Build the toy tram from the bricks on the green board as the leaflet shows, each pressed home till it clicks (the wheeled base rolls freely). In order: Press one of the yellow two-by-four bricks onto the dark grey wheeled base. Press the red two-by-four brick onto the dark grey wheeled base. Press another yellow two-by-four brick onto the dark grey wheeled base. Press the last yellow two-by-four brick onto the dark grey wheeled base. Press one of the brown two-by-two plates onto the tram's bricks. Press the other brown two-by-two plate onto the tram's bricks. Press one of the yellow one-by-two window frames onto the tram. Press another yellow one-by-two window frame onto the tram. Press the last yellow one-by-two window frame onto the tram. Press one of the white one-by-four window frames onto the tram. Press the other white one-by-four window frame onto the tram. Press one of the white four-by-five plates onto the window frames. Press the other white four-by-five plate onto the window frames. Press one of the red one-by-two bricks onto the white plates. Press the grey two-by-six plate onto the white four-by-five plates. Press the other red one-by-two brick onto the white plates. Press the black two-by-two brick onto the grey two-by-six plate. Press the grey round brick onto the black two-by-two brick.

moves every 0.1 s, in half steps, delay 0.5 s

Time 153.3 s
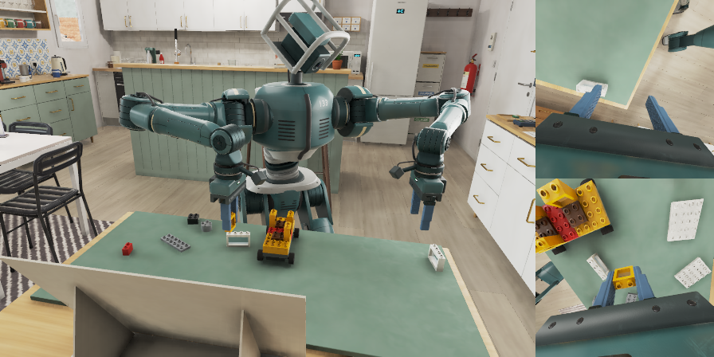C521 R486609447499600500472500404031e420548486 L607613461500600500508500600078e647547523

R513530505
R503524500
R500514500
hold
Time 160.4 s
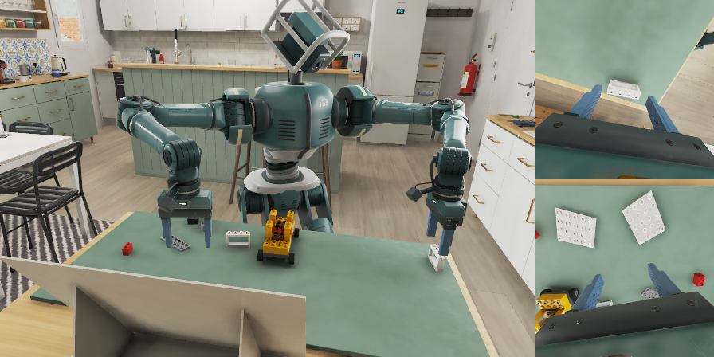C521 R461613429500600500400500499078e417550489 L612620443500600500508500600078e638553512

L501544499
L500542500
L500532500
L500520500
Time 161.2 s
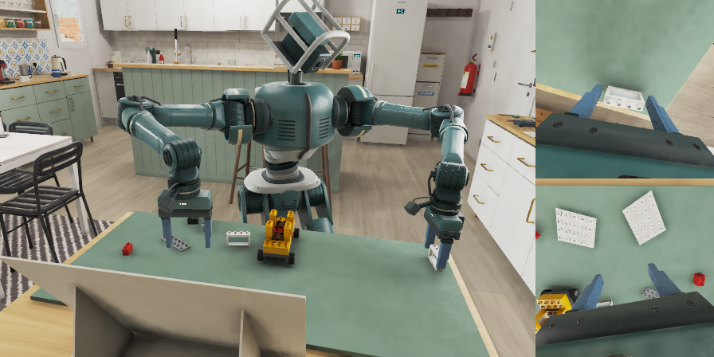C521 R461613429500600500400500499078e417550489 L612630443500600500508500600078e638558512

hold
L500500500500500500500
hold
hold
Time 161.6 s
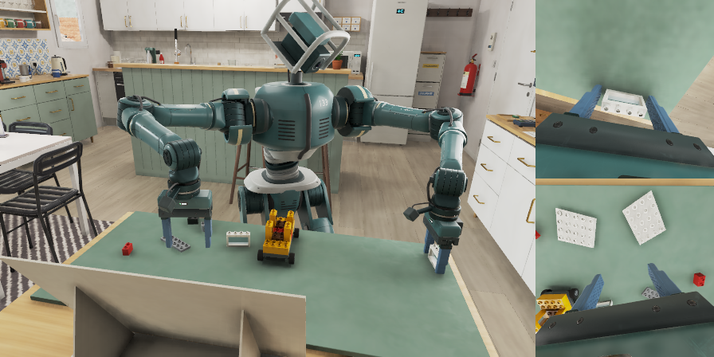C521 R461613429500600500400500499078e417550489 L612633443500600500508500600078e638559511

R500500500
hold
hold
L500492500
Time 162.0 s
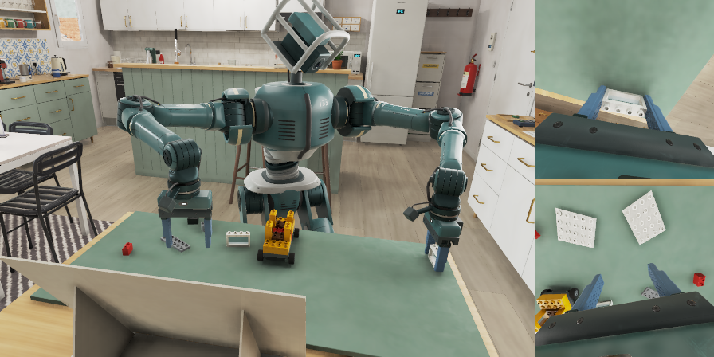C521 R461613429500600500400500499078e417550489 L613632443500600500508500600063e638559511

L496480501
L483464505500496500500e500472503
L467454512500492500500
L443452519500484500500
L422456528500476500500
L407462533500462500500
L402466536500452500500
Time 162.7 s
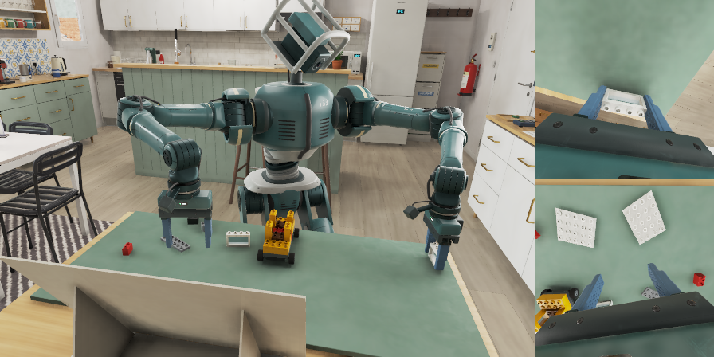C521 R461613429500600500400500499078e417550489 L612631443500600500508500600063e638558511

L399472536500448500500
L397474537500446500500
L397472537500446500500
L397472537500446500500
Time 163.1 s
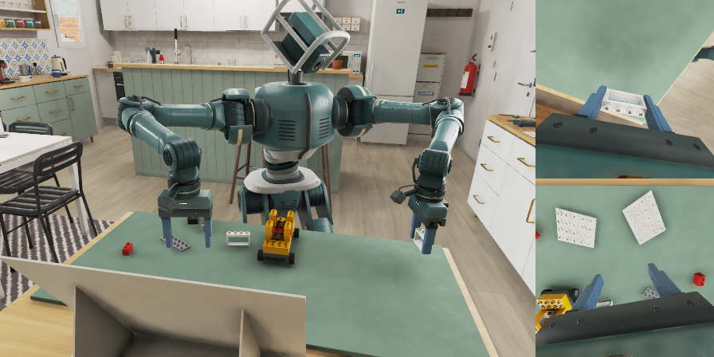C521 R461613429500600500400500499078e417550489 L601621447500600500496500600063e637551511

L397472537499446501500e445464478
L397474537497446500500
L397472537499444499500
L397474537500444500500
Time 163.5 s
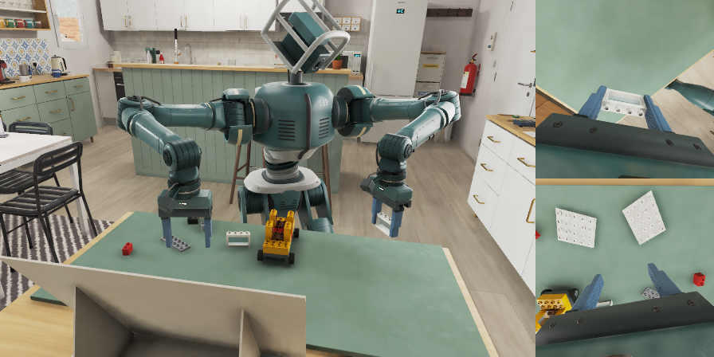C521 R461613429500600500400500499078e417550489 L579614455500600500460500592063e631546507

L396478536499446501500
L397484537499450501500
L402494536499456501500
L412504532499466501500
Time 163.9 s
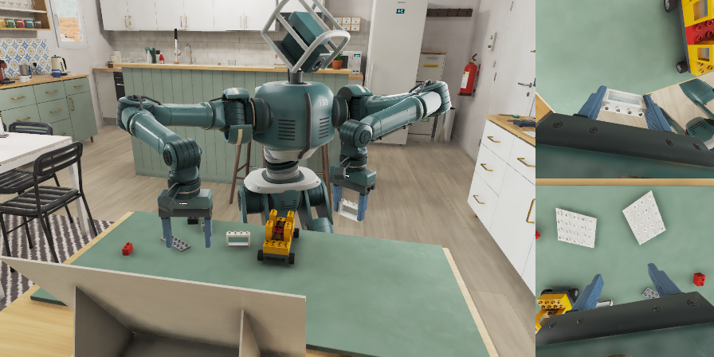C521 R461613429500600500400500499078e417550489 L557608463500600500428500569063e619539502

L430520525500480500500
L450532517500488500500
L473546509
L490554504
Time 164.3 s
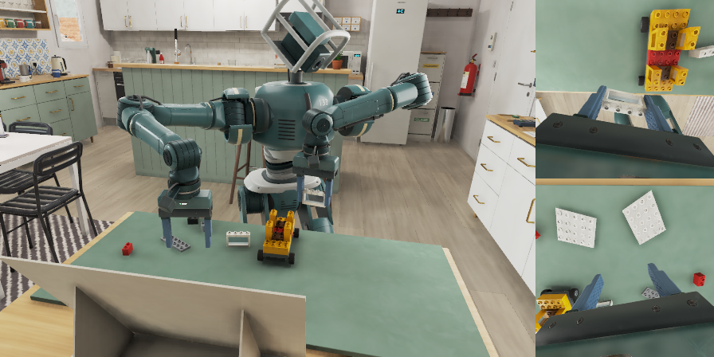C521 R461613429500600500400500499078e417550489 L535604471500600500407500536063e602534498

L499544501
L500530500
hold
L500504500
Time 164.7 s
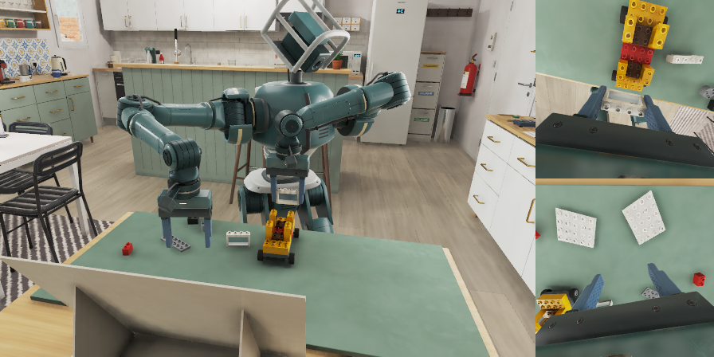C521 R461613429500600500400500499078e417550489 L519607477501600500402500519063e589534496

hold
hold
hold
hold
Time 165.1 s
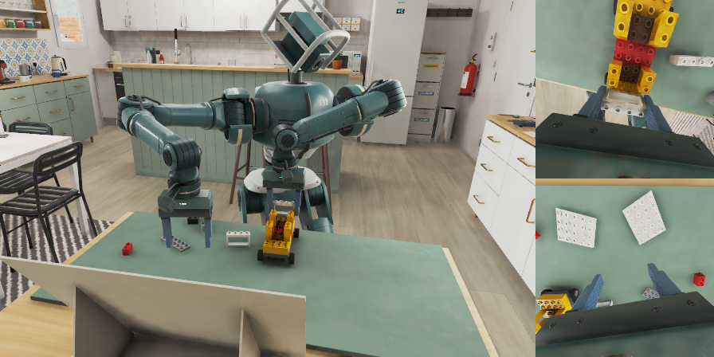C521 R461613429500600500400500499078e417550489 L518616477500600500402500518063e586539495

hold
L499504501501498501500
L497508500
L497510500
L499508501499500501500
L503504500499496501500
L503504500
L500504500500500500500
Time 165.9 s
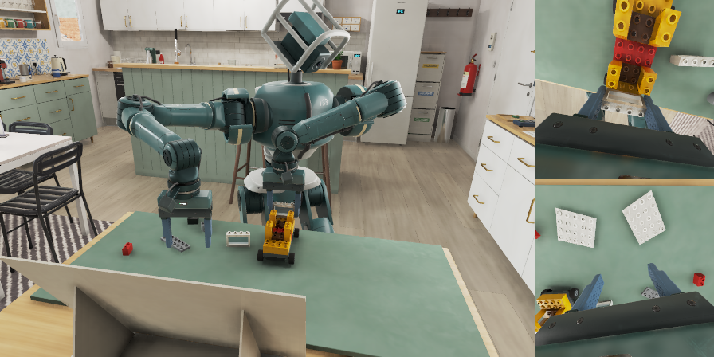C521 R461613429500600500400500499078e417550489 L517617477500600501402500518063e586539495

L499506501501504499500
hold
L500508500500500500500
L500512500
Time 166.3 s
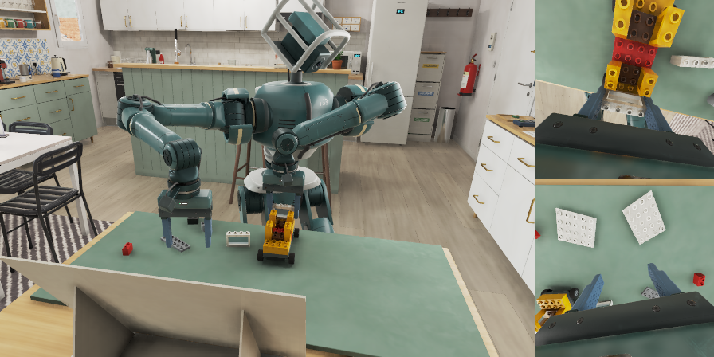C521 R461613429500600500400500499078e417550489 L517618477499600500401499516063e587540495

L501516501
L501520501
L501518501
L501520501
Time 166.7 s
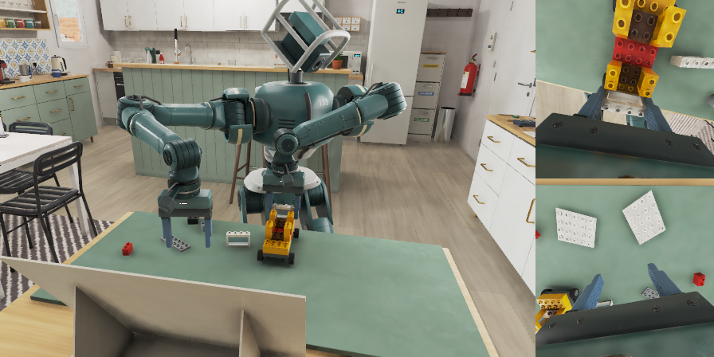C521 R461613429500600500400500499078e417550489 L517619477499600501401499517063e586540495

hold
L500514503
L500508503
L501506501
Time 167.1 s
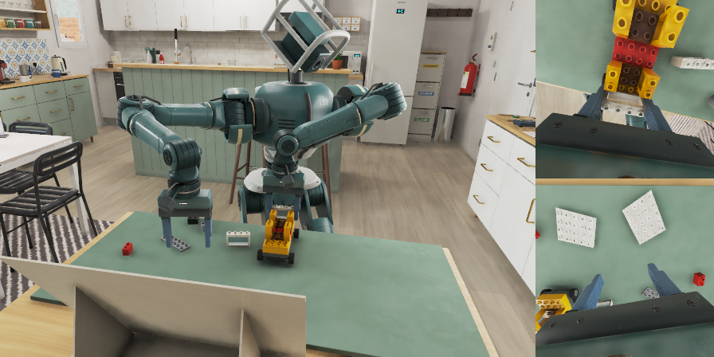C521 R461613429500600500400500499078e417550489 L517619477498600500401498516063e587540494

L501504501
L501502501
hold
hold
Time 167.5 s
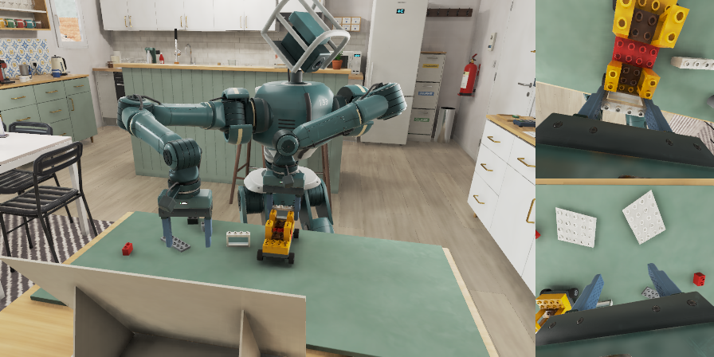C521 R461613429500600500400500499078e417550489 L517619477499600500401499516063e587540494

hold
hold
hold
L500502500500500500512
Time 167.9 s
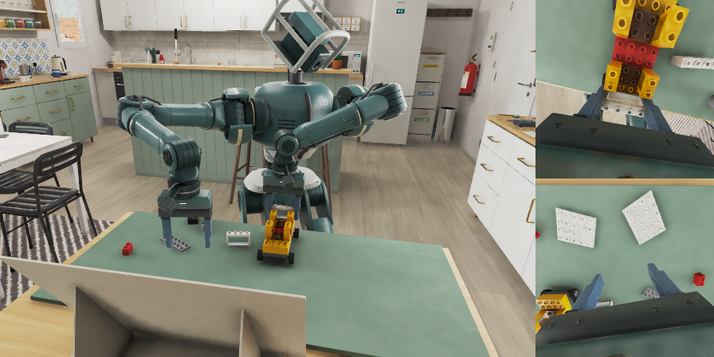C521 R461613429500600500400500499078e417550489 L517619477499600501401498516063e587540494

hold
hold
hold
R500498500 L500496500
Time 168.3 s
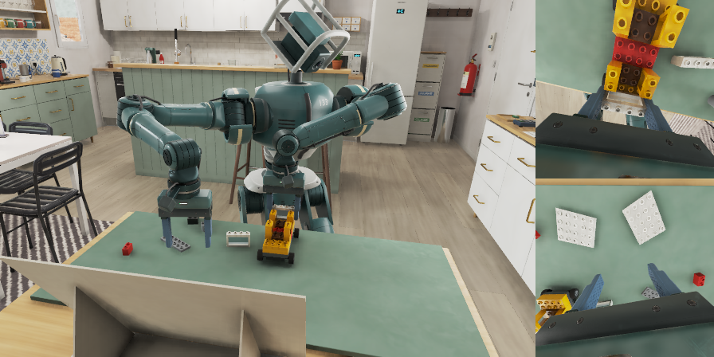C521 R461613429500600500400500499078e417550489 L517619477499600501401498516063e587540494

R501490501 L500488500
R505484509 L500476500
R515478522 L500458500
R527478537 L503446500e505466511
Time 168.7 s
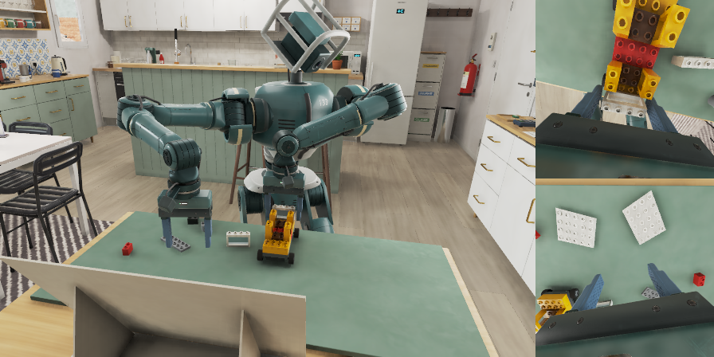C521 R461613429500600500400500499078e417550489 L517620477499600501401498516075e587541494

R540486556 L507448502
R548494568 L518458505
R555502578e491496511 L542470509
R558508581e497492506 L568482513
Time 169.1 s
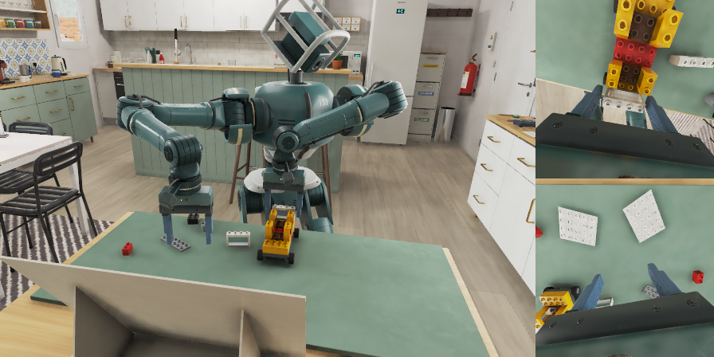C521 R462610430500600500400500499078e417549489 L517616477499600501401499516075e587539495

R558512581 L589494518
R555518575501500499500 L603504521501500499500
R548524565 L607508522
R536530549 L607510522
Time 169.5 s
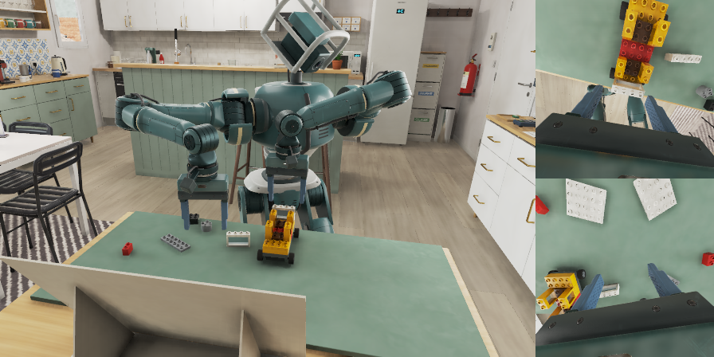C521 R470608442500600499400500499078e415549492 L520606478499600500401499517075e590533497

R521536530 L607510522
R510534516 L607510522
R503528506 L607510522
R501518501 L608510521
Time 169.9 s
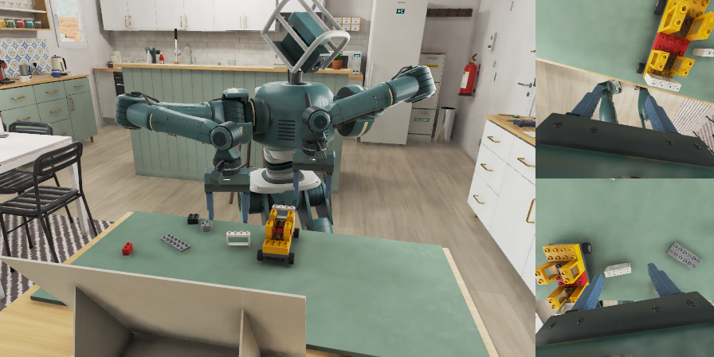C521 R482611459499600499400499499078e415548492 L540605482499600500401499516075e607530501

L607510522e579512574
L608510524
L607510522
L607512522
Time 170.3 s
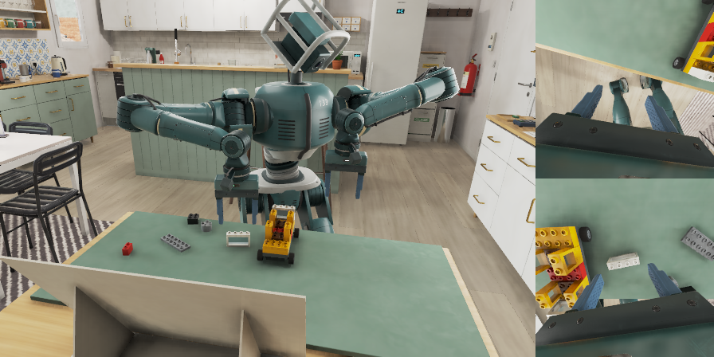C521 R486618464500600500400500499078e417549489 L563607487499600500401499517075e628531511

L607510522
L607510522e543528594
R500500500 L604510522
L596508519
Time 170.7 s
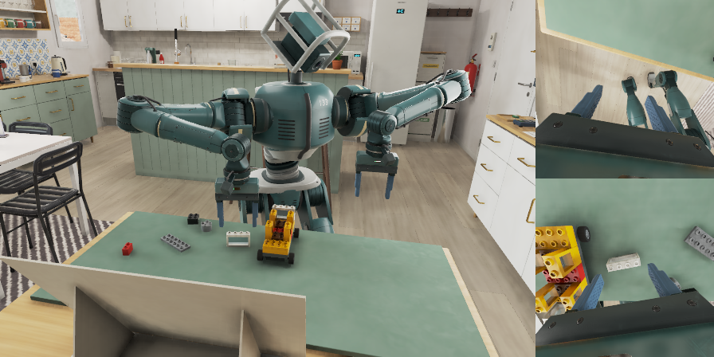C521 R486619464500600500400500499078e417550489 L586609492499600500401499516075e646534528

L580506515
L563506511
L541504508
L523502503
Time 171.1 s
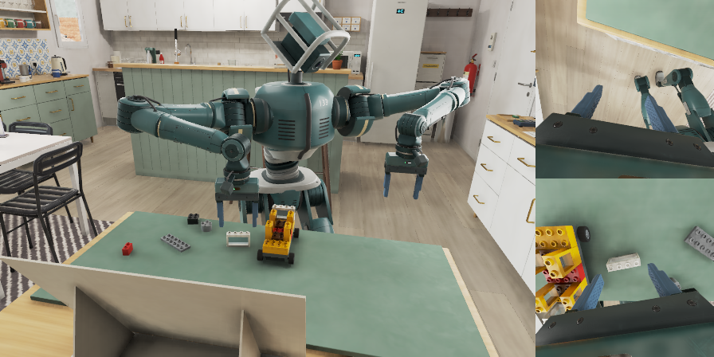C521 R486619464500600500400500499078e417550489 L609611497499600500401499517075e658541548

L510502502
hold
L500500500
hold
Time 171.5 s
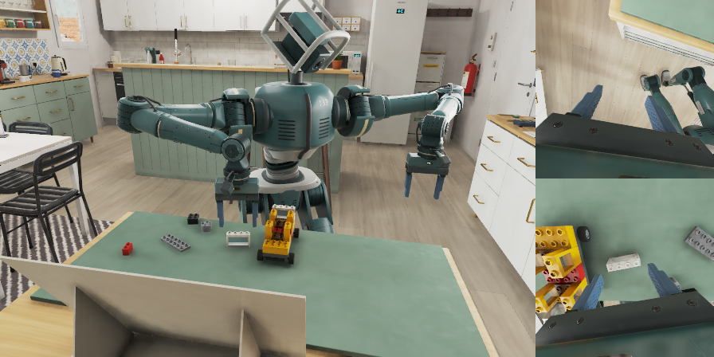C521 R486619464500600500400500499078e417550489 L625613500499600500401499516075e663548564

hold
R500504500
R500510500
R500518500501502499500
R500526500501504499500
R500534500e504502493
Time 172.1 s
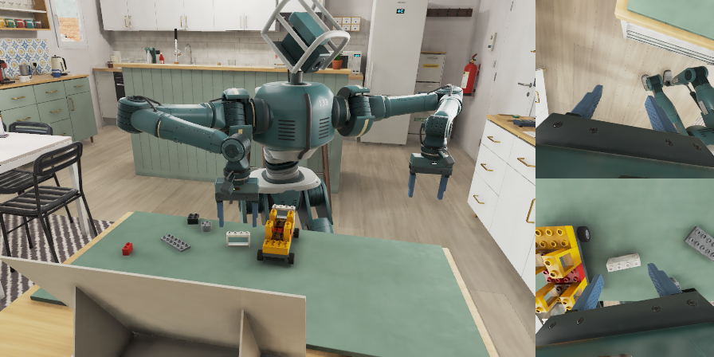C521 R486619464500600500400500499078e417550489 L627613500500600500401500516075e663550566

R500538500
R500536500
R500532500
R500522500e500518497
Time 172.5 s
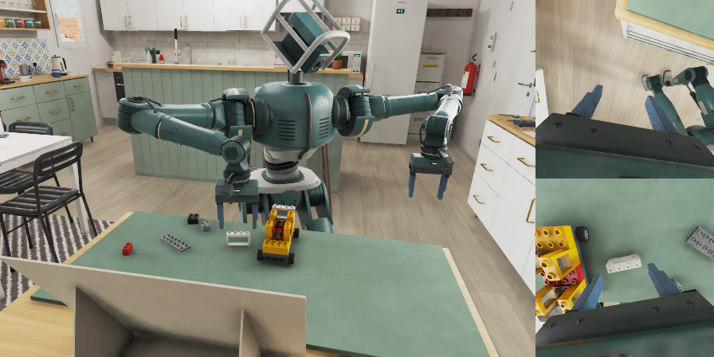C521 R486621464500600500400500499078e417551488 L627613500500600500401500516075e663549566

R500514500e497518500
hold
hold
hold
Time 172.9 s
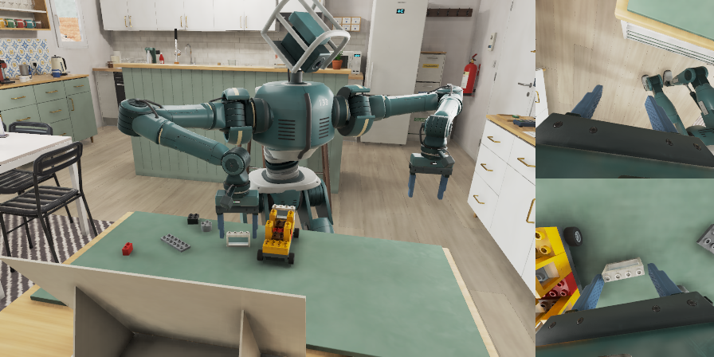C521 R486629464500600500400500501078e418552487 L627613500500600500401500516075e663549566

R500500500500500500474
hold
hold
hold
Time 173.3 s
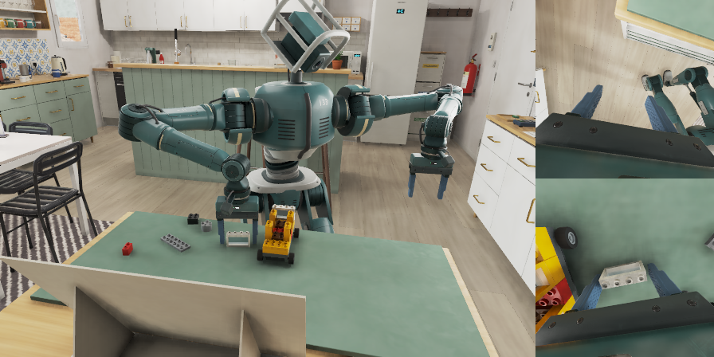C521 R486633464500600500400500501078e419555486 L627613500500600500401500516075e663549566

hold
hold
hold
hold
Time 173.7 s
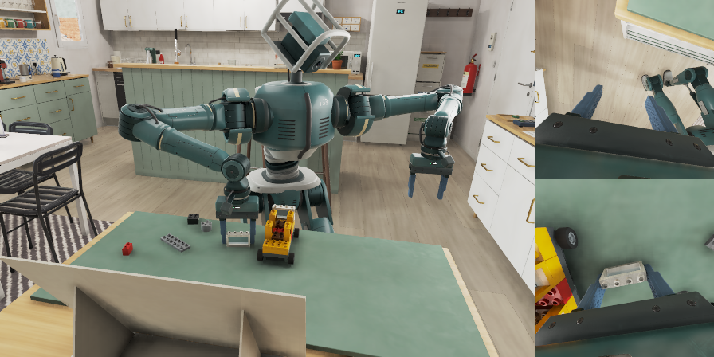C521 R486633464500600500400500501063e418555486 L627613500500600500401500516075e663549566

R500490500
R500478500
R503458497
R506440494500502500500
R514422486500506500500
R526410478500508500500
R543410464500510500500e540452470
R556420455501510501500
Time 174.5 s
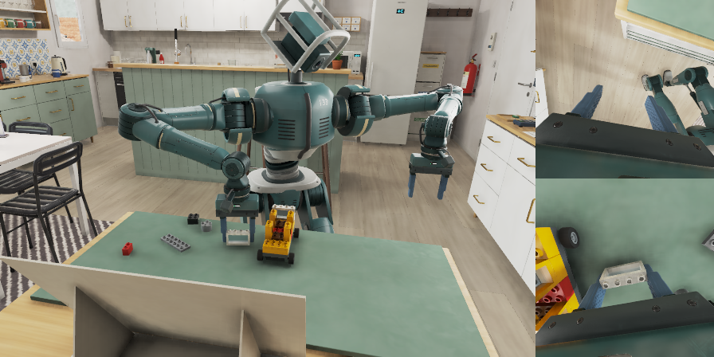C521 R486630464500600500400500501063e418554487 L627613500500600500401500516075e663549566

R565436446501510501500
R566454445500510500500
R559480452497508500500
R549504459497506500500
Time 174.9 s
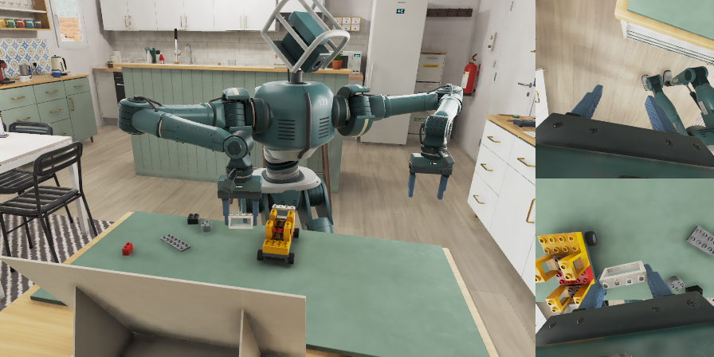C521 R489614462501600500400501504063e419549486 L627613500500600500401500516075e663549566

R535534470499506499500
R525556479
R514568489500504500500
R507566496500502500500
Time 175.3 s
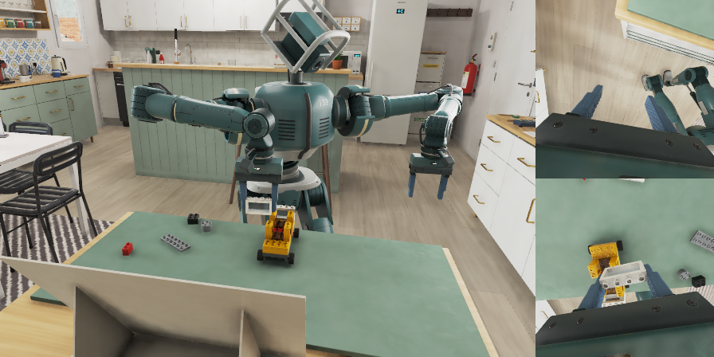C521 R503600451500600501401500512063e433540477 L627613500500600500401500516075e663549566

R501548499
R499530501e503506497
R499514501
hold
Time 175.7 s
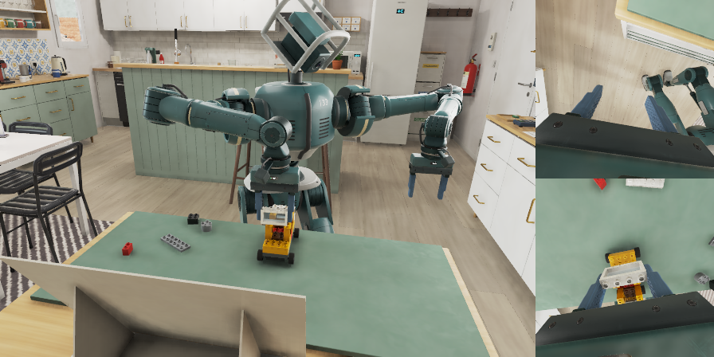C521 R511606444500600500401500516063e442541471 L627613500500600500401500516075e663549566

hold
hold
hold
hold
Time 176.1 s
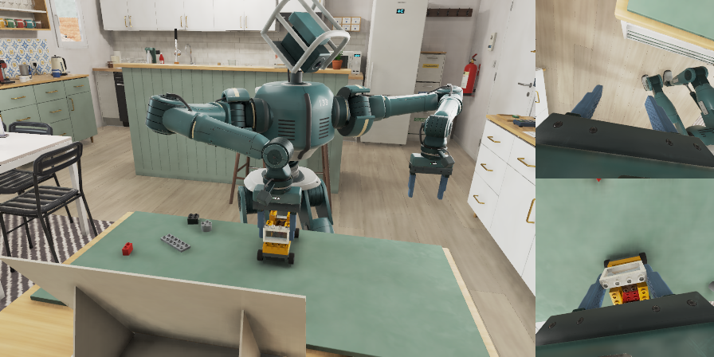C521 R512617444500600500401500517063e443545469 L627613500500600500401500516075e663549566

hold
R500500500500502500500
R500502503
R498502504499502499500
R498504504499504499500
hold
R500506500500502500500
R500506500
R500506500
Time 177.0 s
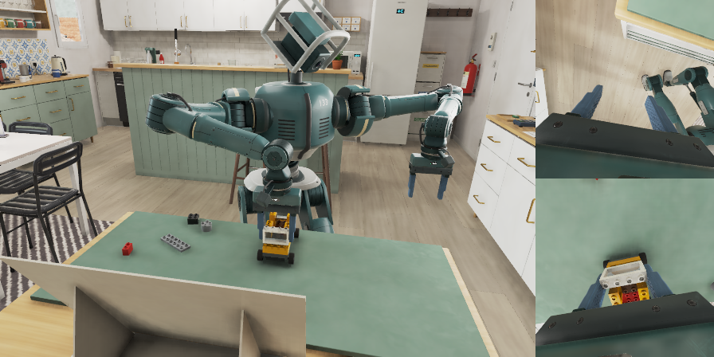C521 R512617444500600500402500517063e443545469 L627613500500600500401500516075e663549566

R503506500500496500500
R504506499
R503506500500500500500
R499504501501504499500
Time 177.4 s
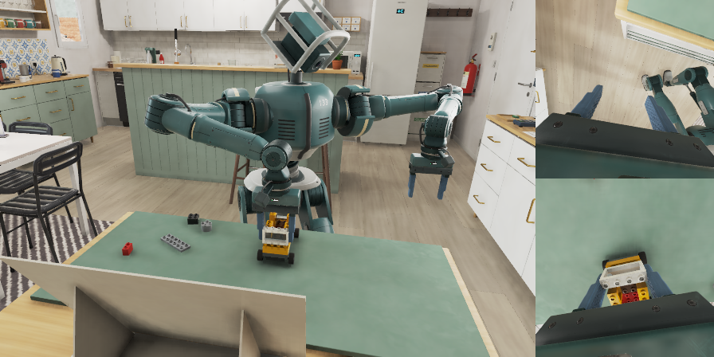C521 R511618445501600499402501520063e443546469 L627613500500600500401500516075e663549566

R499506501501502499500
R500508500
R500512500500498500500
R500516500
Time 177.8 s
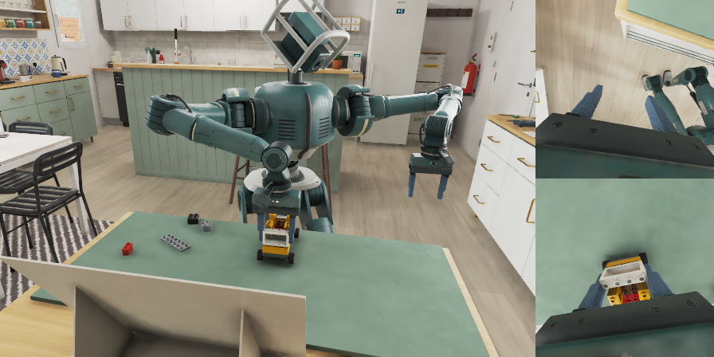C521 R512619444500600499402500518063e443546469 L627613500500600500401500516075e663549566

R501520501
R501520501
hold
hold
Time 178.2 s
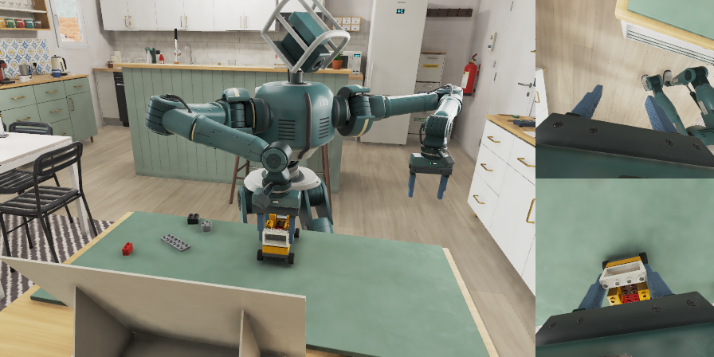C521 R512619444501600499402501519063e443546469 L627613500500600500401500516075e663549566

R501514501
R501508501
R501504501
hold
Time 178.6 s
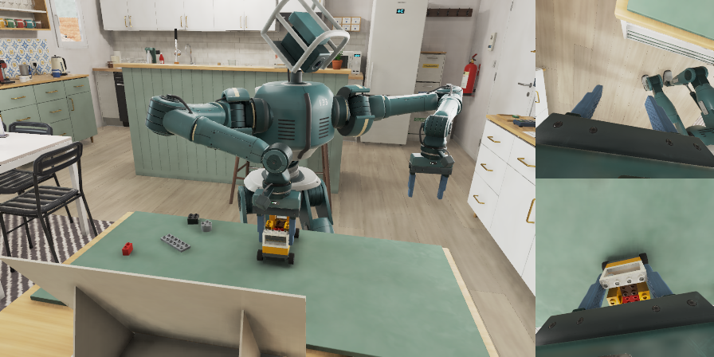C521 R512620444500600499402500519063e443546469 L627613501500600500401500516075e663549566

R501502501
hold
hold
hold
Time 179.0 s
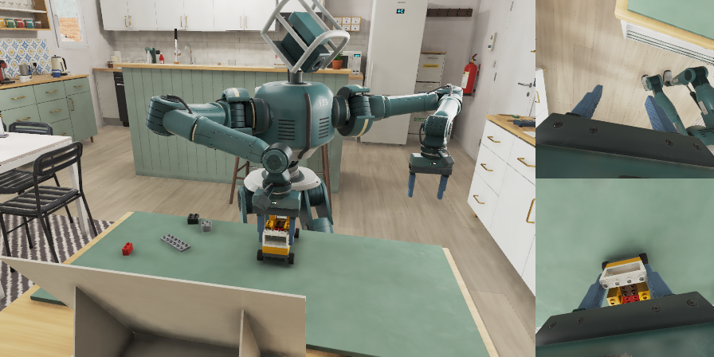C521 R512620444500600499402500519063e443546469 L627613501500600500401500516075e663549566

hold
hold
R500502500500500500512
hold
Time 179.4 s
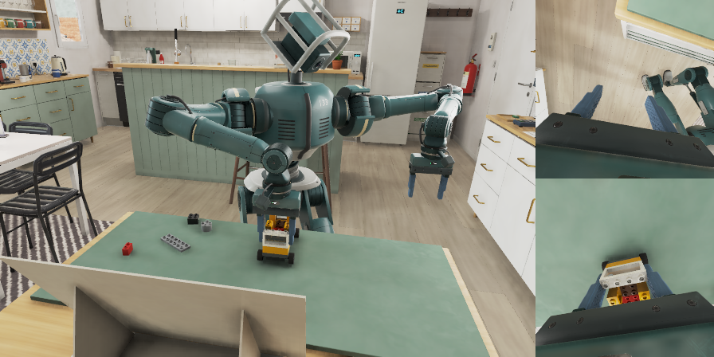C521 R512620444500600499402500519063e443547469 L627613500500600500401500516075e663549566

hold
hold
R500496500
R500488500
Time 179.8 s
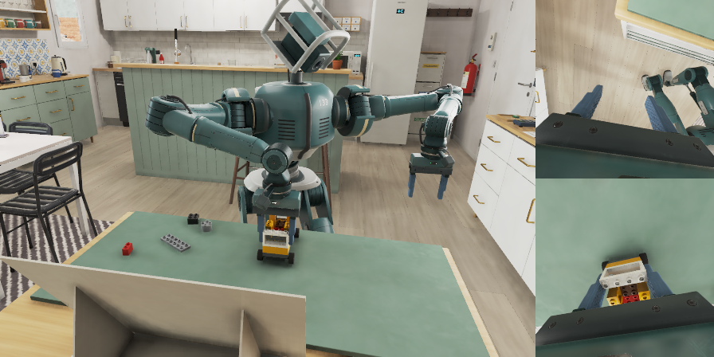C521 R512620445500600499402500519063e443546469 L627613500500600500401500516075e663549566

R500472500
R500454500
R497446497
R494450497
